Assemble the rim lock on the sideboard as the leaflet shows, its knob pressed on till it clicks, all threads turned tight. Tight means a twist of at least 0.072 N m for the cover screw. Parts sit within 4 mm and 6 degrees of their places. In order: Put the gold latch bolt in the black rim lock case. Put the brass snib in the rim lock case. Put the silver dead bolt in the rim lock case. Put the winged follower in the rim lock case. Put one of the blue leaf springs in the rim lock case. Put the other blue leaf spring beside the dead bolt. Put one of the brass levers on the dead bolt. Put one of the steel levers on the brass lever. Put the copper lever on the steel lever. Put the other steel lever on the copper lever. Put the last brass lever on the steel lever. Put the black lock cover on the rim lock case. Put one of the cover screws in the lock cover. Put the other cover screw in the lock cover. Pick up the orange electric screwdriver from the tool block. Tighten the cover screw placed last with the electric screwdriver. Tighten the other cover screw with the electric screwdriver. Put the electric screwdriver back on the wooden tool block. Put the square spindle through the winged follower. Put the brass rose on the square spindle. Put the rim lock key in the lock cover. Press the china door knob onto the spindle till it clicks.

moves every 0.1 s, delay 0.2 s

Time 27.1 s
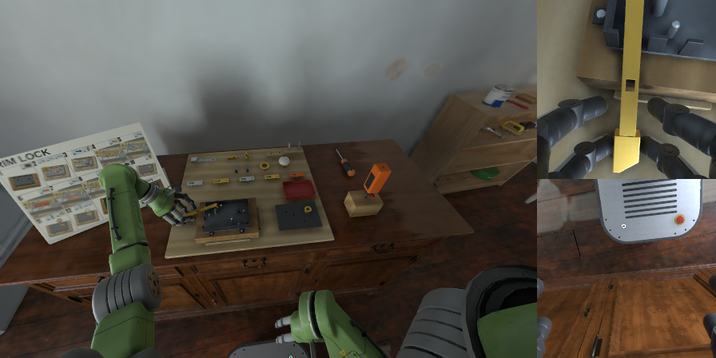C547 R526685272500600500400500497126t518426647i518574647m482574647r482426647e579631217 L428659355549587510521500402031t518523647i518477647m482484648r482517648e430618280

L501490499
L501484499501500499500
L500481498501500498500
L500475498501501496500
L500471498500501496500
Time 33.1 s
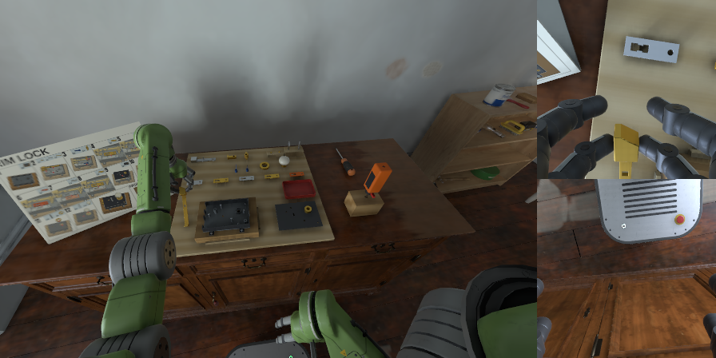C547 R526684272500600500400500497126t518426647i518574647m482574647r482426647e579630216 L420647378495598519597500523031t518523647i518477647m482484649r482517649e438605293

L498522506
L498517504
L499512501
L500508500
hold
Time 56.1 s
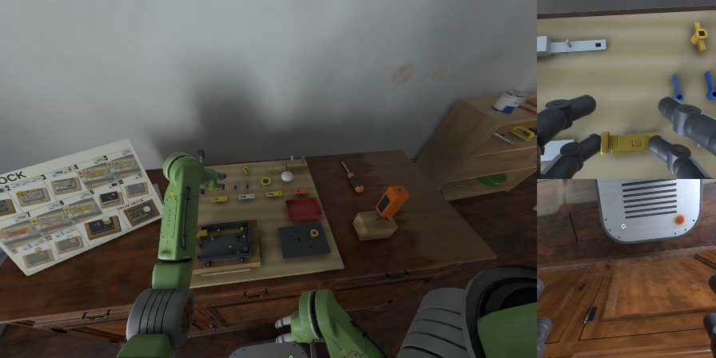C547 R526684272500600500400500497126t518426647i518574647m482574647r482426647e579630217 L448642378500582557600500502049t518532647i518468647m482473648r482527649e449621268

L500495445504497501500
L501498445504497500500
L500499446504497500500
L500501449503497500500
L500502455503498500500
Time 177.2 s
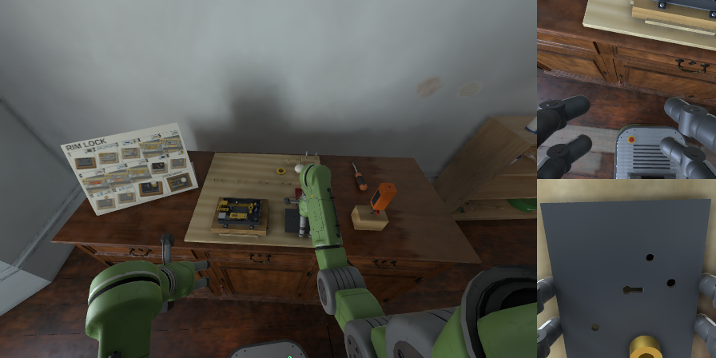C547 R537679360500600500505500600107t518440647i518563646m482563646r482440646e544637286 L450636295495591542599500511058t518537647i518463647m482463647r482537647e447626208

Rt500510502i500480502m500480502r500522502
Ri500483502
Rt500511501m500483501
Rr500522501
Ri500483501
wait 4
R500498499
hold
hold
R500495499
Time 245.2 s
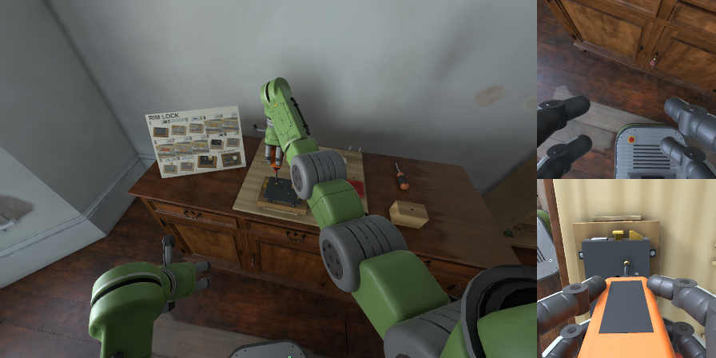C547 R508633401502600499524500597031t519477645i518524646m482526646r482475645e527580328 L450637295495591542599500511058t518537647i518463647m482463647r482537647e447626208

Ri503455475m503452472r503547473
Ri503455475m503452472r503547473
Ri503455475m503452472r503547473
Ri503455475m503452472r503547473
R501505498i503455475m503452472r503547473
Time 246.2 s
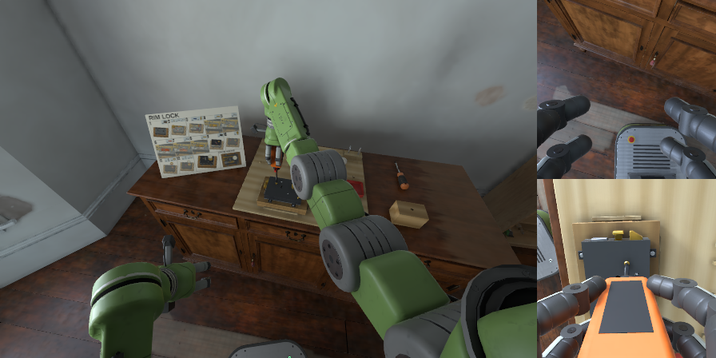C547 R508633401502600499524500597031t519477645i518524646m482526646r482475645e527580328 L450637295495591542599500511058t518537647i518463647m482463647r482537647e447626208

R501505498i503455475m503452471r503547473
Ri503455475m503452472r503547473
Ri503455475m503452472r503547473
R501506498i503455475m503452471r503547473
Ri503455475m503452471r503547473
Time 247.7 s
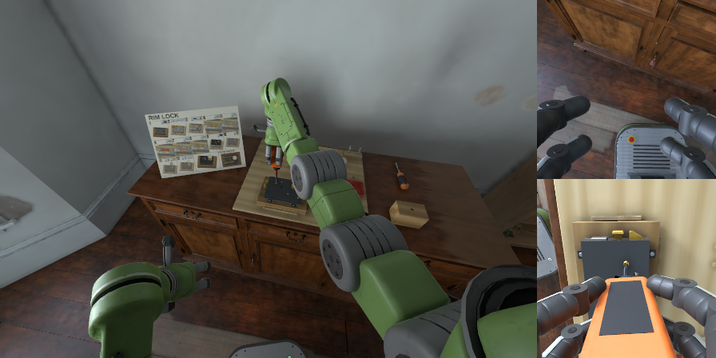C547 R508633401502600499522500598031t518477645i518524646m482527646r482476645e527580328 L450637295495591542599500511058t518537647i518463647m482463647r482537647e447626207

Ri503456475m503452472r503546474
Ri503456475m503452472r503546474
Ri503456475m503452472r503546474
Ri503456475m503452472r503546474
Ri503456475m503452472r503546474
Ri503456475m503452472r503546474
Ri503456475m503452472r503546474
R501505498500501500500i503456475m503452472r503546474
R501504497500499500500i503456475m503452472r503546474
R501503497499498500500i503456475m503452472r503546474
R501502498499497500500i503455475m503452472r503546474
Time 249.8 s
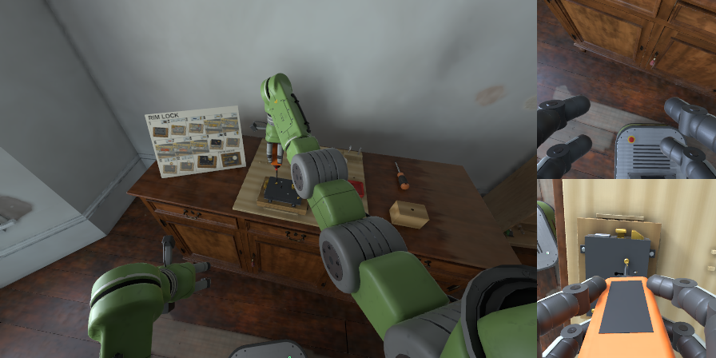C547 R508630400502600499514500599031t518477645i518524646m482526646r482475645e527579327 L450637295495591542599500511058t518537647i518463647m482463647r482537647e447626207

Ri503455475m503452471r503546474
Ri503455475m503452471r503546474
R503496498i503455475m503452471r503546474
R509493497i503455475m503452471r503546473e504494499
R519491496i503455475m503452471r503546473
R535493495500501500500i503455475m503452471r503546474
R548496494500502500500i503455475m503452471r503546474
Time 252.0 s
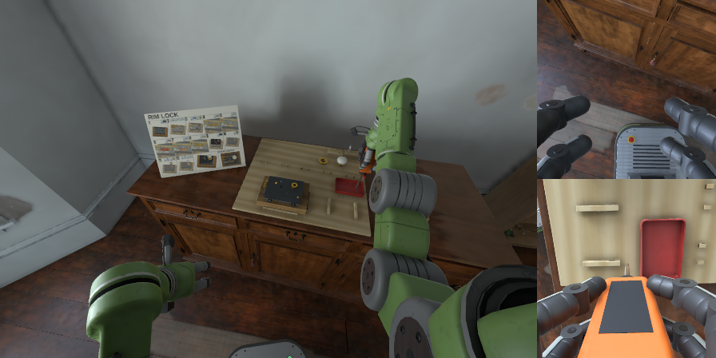C547 R589628388501600499523500597031t518477645i518524646m482526646r482475645e569584316 L450636295495591542599500511058t518537647i518463647m482463647r482537647e446626207

R553502477i503455475m503452471r503546474e526498491
R552502476i503455475m503452471r503546473e526497491
R551501476500501500500i503455474m503452470r503546473e526497491
R549501476i503455474m503452470r503546473e526500492
R543500478i503455475m503452471r503546474e523501494
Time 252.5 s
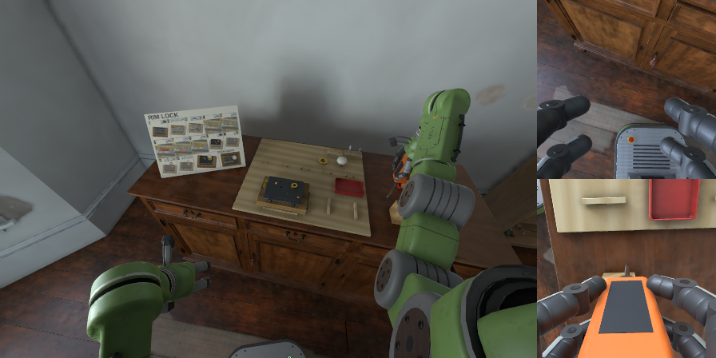C547 R621630376501600499524501597031t518477645i518524646m482526646r482475645e583583311 L450637295495591542599500511058t518537647i518463647m482463647r482537647e446626207

R531500483500500499500i503455475m503452471r503546474
R520499489i503455475m503452471r503546473
R508498494i503455474m503452470r503546473
Ri503455474m503452470r503546473
Ri503455475m503452471r503546474
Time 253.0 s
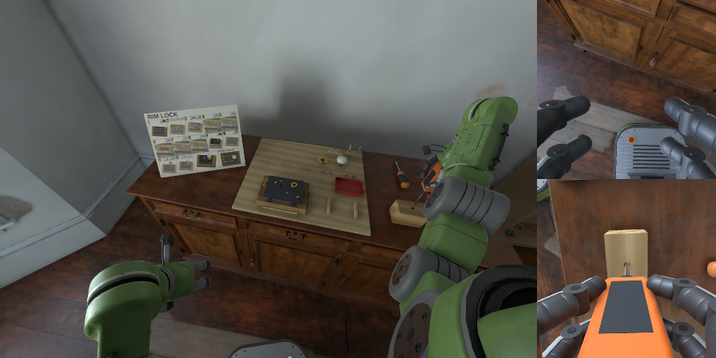C547 R640631368501600499524501597031t518477645i518524646m482526646r482475645e593582308 L449636295495591542599500511058t518537647i518463647m482463647r482537647e446625208

Ri503455475m503452471r503546474
Ri503455474m503452470r503546473
Ri503455474m503452470r503546473
R498497498i503455474m503452470r503546473
Ri503455475m503452471r503546474
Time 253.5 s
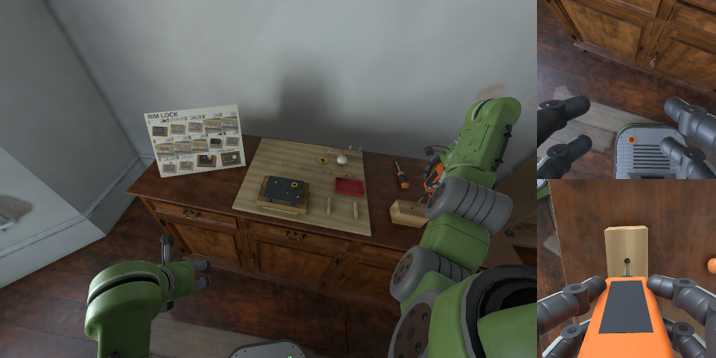C547 R641631367502600499525501597031t518477645i518524646m482526646r482475645e594582307 L450636295495591542599500511058t518537647i518463647m482463647r482537647e446626208

Ri503455475m503452471r503546474
R498498499i503455474m503452470r503546473
Ri503455474m503452470r503546473
Ri503455474m503452470r503546473
R498501498i503455474m503452470r503546473
R498505498501499500500i503455474m503452470r503546473
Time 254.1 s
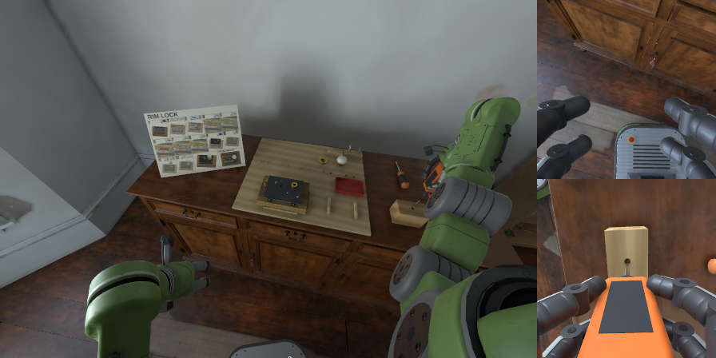C547 R641631367502600499525501597031t518477645i518524646m482526645r482475645e593582308 L449636295495591542599500511058t518537647i518463647m482463647r482537647e446626208

R498508498i503455474m503452470r503546473
R499509499i503455474m503452470r503546473
R499514499i503455474m503452470r503546473
R499520499i503456474m503452470r503546473
R499524498500500500500i503455474m503452470r503546473
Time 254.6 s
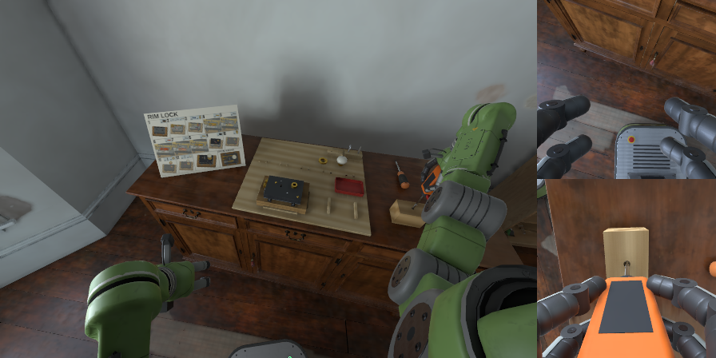C547 R641634367501600500524500597031t518477645i518524646m482526645r482475645e593585307 L449636295495591542599500511058t518537647i518463647m482463647r482537647e446626208

R498524498i503455474m503452470r503546473
R498519498i503455474m503452470r503546473
R499512498i503455474m503452470r503546473
R499504499i503456474m503452470r503546473
Ri503456474m503452470r503546473
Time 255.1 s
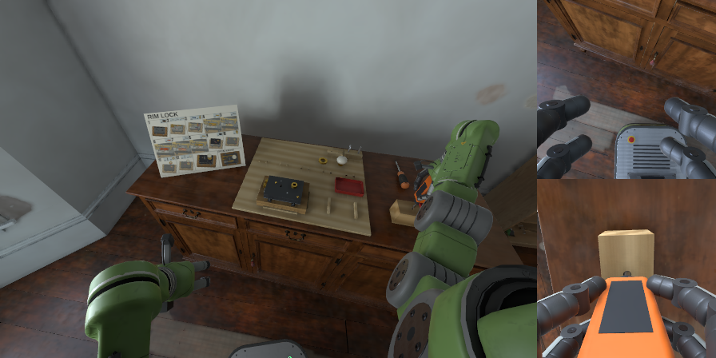C547 R641647367501600499524501597031t518477645i518524646m482526645r482475645e593593307 L449636295495591542599500511058t518537647i518463647m482463647r482537647e446626208

Ri503455474m503452470r503546473
Ri503455474m503452470r503546473
R499498498t499528488i503459478m502455475r502543477
Rt499513496i502480493m502477492r502522493
Rt500499500i500500501m500500501r500500501
Ri500501500m500501500r500499500
Rt500499500i500501500m500501500
Rt500499499i500501499m500501499r500499499
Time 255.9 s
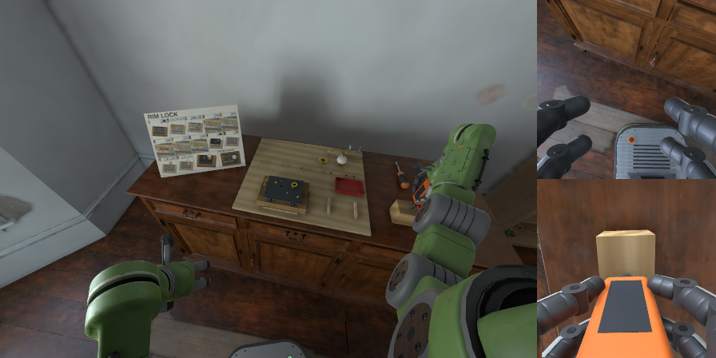C547 R641648367501600499524500597034t518476646i518525646m482527646r482474646e593594307 L449636295495591542599500511058t518537647i518463647m482463647r482537647e446626208

Rt500497499i500503499m500503499r500498499
Rt500490500i500510500m500508500r500492500
Rt500491501i500508500
Ri500506501m500504501
Rt500498501
R492498500
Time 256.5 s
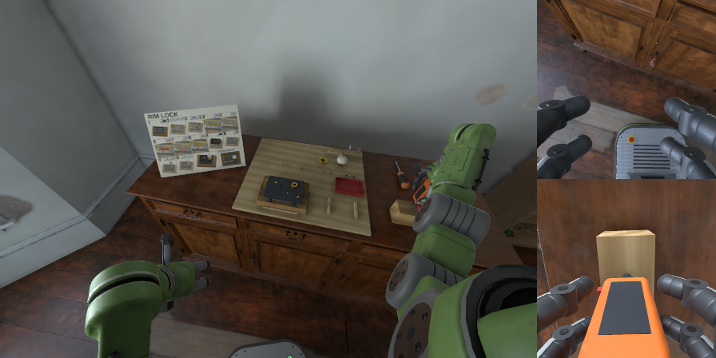C547 R641648367501600500524500597052t519466646i518534646m482535646r482466646e593594307 L450636295495591542599500511058t518537647i518463647m482463647r482537647e446626208

R483496503
R473495505
R465493507
R465493506e482502502
R472494505e486500502
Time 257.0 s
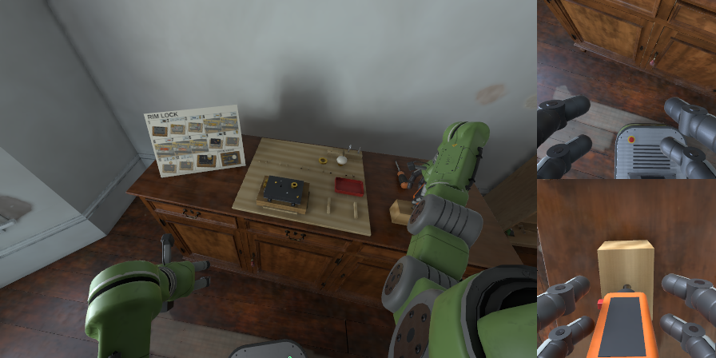C547 R635647369501600500524500597056t519464647i518536647m482536647r482464646e589596307 L449636295495591542599500511058t518537647i518463647m482463647r482537647e446626208

R483496502e492499502
R493499500
hold
hold
hold
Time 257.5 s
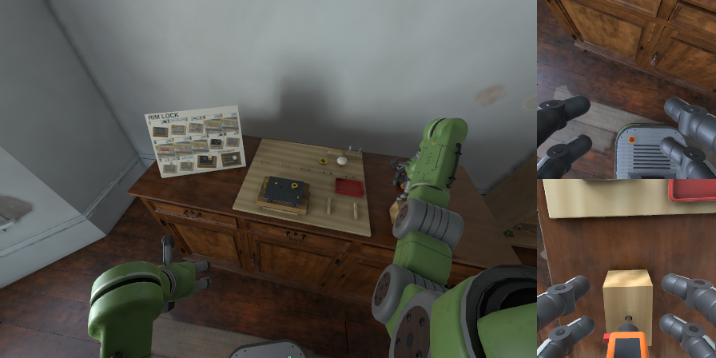C547 R624646371502600500524500597056t519464647i518536647m482536647r482464646e584598307 L450637295495591542599500511058t518537647i518463647m482463647r482537647e447626208

hold
R498498499
R498498499
hold
hold
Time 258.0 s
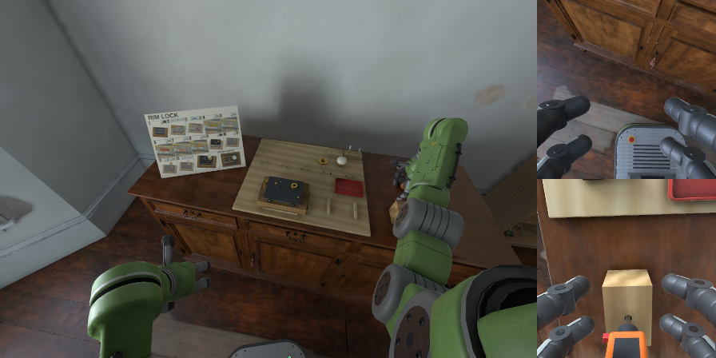C547 R624646371501600499524500597056t519464647i518536647m482536647r482464646e583598307 L450637295495591542599500511058t518537647i518463647m482463647r482537647e446626208

R498500500500497500500t500501500i500499500m500499500r500501501
R496500501501493499500t500507500i500493500m500493500r500506501
R494501503501489498500t500512500i500488500m500488500r500512500
R492502504501485497500t500512500i500488500m500488500r500512500
R491502505502482496500t500512500i500487500m500488500r500513500
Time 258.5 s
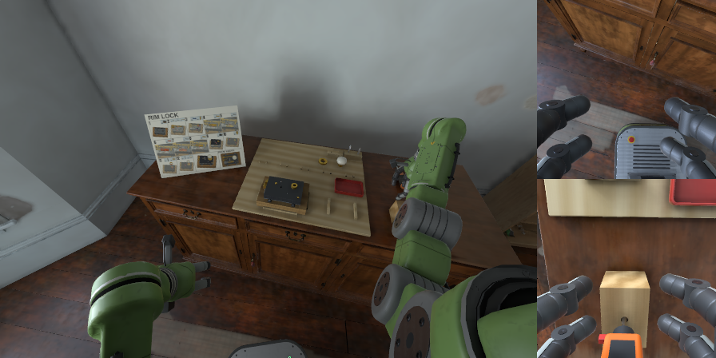C547 R623647372502600500517499598048t519468647i518533647m482532647r482468647e583598307 L450637295495591542599500511058t518537647i518463647m482463647r482537647e446626208

R491503505502481496500t500509497i500487496m500487496r500513496
R491503505502481496500t500501500i500498500m500498500r500502500
R491504505502481497500t500503499i500495499m500496499r500504499
R491504505502481497500t500514495i500480492m500481492r500519492
R491503505502481496500t500500501i500500501m500500501r500500501
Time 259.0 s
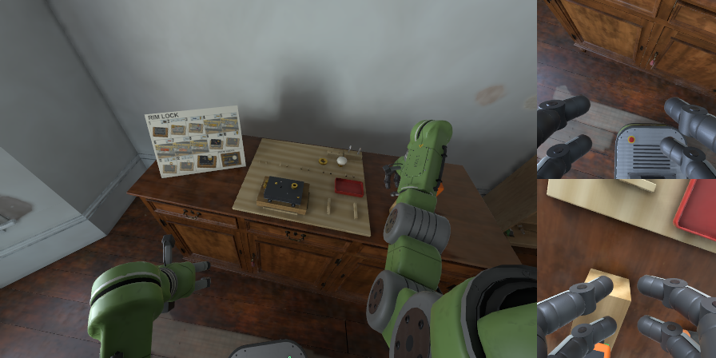C547 R619648375508600505485497599020t519482646i518518646m482518645r482483645e579601306 L450637295495591542599500511058t518537647i518463647m482463647r482537647e447626208

R491503505502481496500t500503500i500494499m500494499r500506499
R491503505502481496500t500493503i500511504m500510504r500490504
R491504505501481497500
R491503506502481496500
R491504506502480496500r500497501
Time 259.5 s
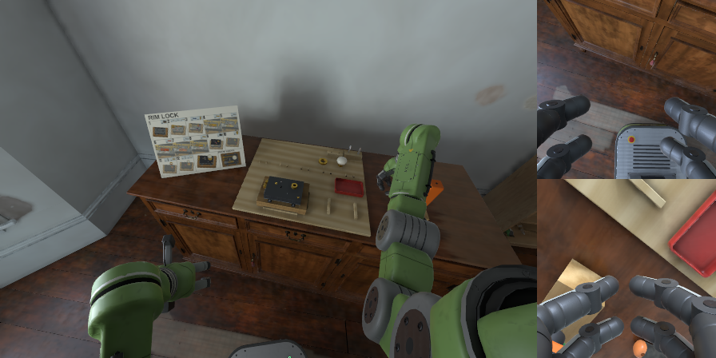C547 R615651379512599511453496588011t519485646i518512645m482513645r482487645e575605304 L450637295495591542599500511058t518537647i518463647m482463647r482537647e447626208

R491503505502481496500e494502496
R492503505502481497500
R492503505502481497500
R492504504502482497500
R492503504502484497500
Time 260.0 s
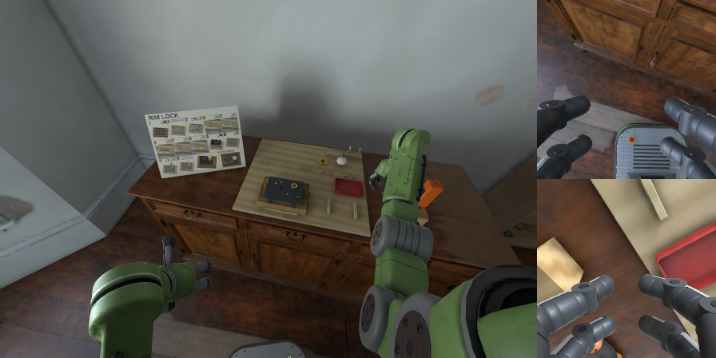C547 R612653382513598517428497569018t519483646i518517646m482517646r482483646e572607303 L450637295495591542599500511058t518537647i518463647m482463647r482537647e447626207

R494502503501488498500
R496500502501492498500
R498499501501496499500
hold
hold
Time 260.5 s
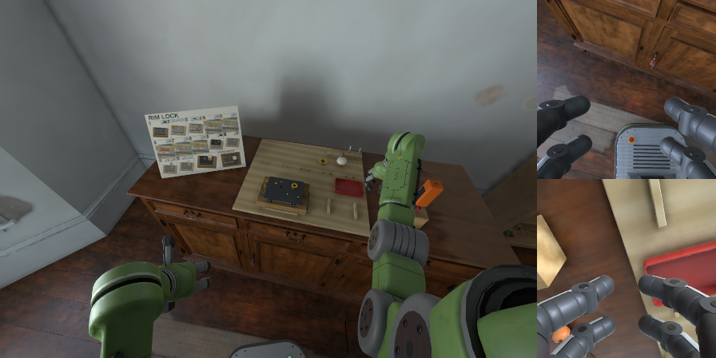C547 R609655385512597523412500548018t519483646i518517646m482517646r482483646e571609301 L450637295495591542599500511058t518537647i518463647m482463647r482537647e447626207

R499499498500500500500
hold
B503495503
B508486508
B515475514
B521465519
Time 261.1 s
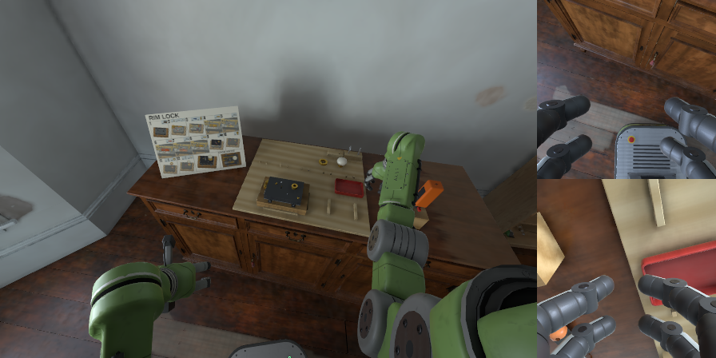C547 R609655385512596523412500547018t519483646i518517646m482517646r482483646e571610301 L450637296495591542599500511058t518537647i518463647m482463647r482537647e447626208

B526457524
B530451528
B534446531
B536442533
B536441534
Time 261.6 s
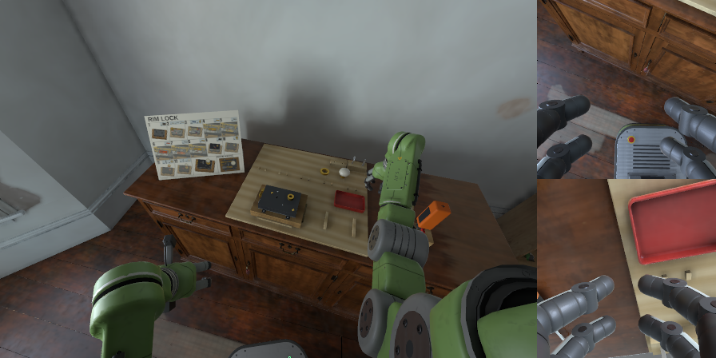C547 R609655385512597523412500547018t519483646i518517646m482517646r482483646e569610299 L450637296495591542599500511058t518537647i518463647m482463647r482537647e443626207

B536443533
B534445531
B531449529
B527455526
B523463521
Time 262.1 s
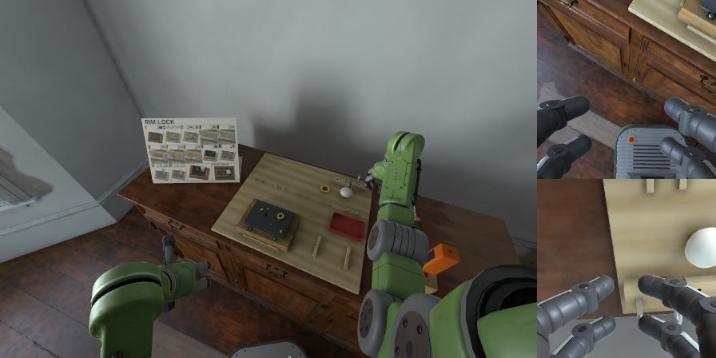C547 R608655385512597523412500547018t519483646i518517646m482517646r482483646e568610298 L449637295495591542599500511058t518537647i518463647m482463647r482537647e443626206

R497497497 B517472515
B511482510
hold
hold
hold
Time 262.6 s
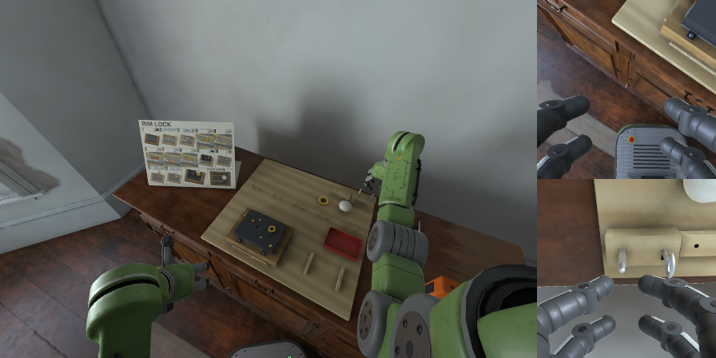C547 R607656384512597523412500547018t519483646i518517646m482517646r482483646e568610299 L449637294495591542599501511058t518537647i518463647m482463647r482537647e445626205

hold
hold
hold
hold
hold
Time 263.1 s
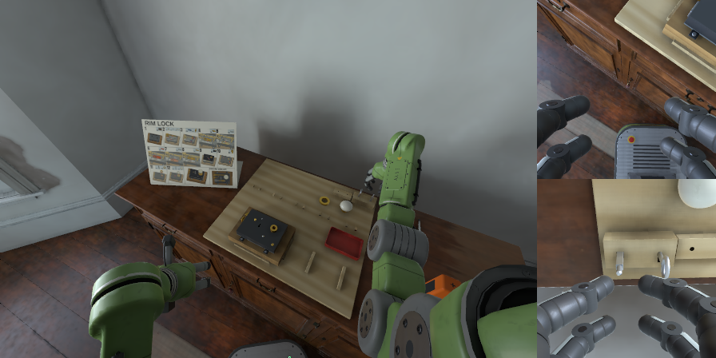C547 R609655385512597523412500547018t519483646i518517646m482517646r482483646e571610302 L450637296495591542599500511058t518537647i518463647m482463647r482537647e447626208

hold
hold
hold
R501503500
R504510502500501500500
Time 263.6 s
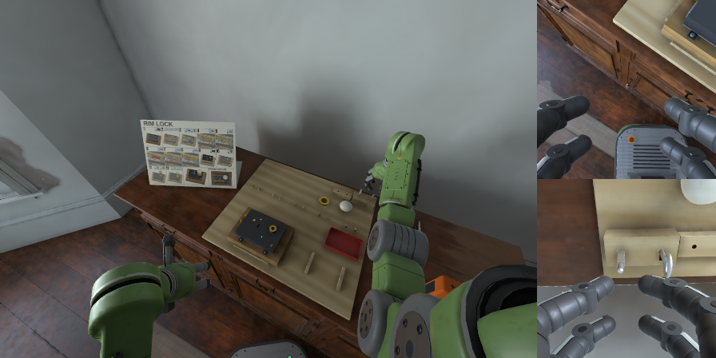C547 R608655385512597523412500547018t519483646i518517646m482517646r482483646e570610301 L450637295495591542599500511058t518537647i518463647m482463647r482537647e446626207

R505515503
R504516502500501500500
R502515500
R500512499
R499511498
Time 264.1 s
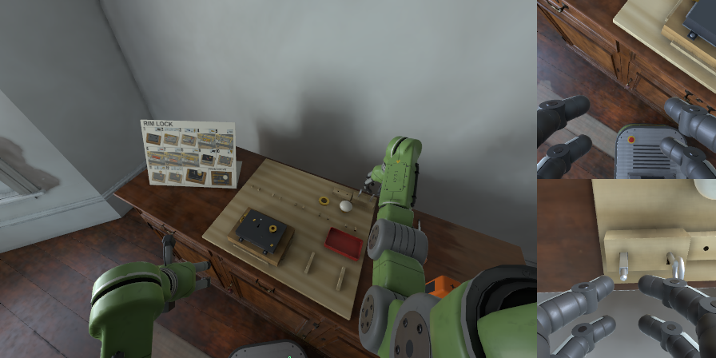C547 R610662386512597522413500548018t519483646i518517646m482517646r482483646e571611302 L450637295495591542599500511058t518537647i518463647m482463647r482537647e446626207

R498510498
R499506499
hold
hold
hold
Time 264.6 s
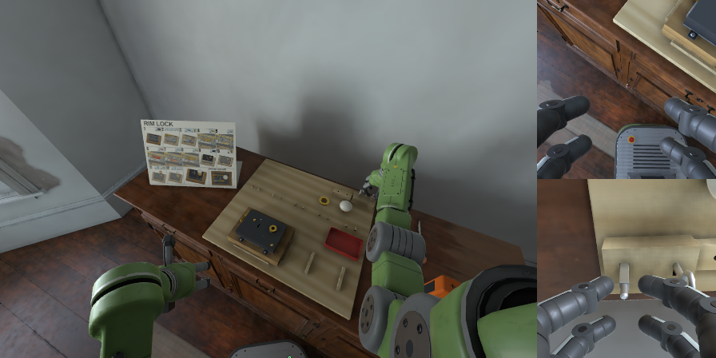C547 R611667386512597523413500548018t519483646i518517646m482517646r482483646e571613302 L450637295495591542599500511058t518537647i518463647m482463647r482537647e447626208

hold
hold
R499500498
R500501499
R500501499
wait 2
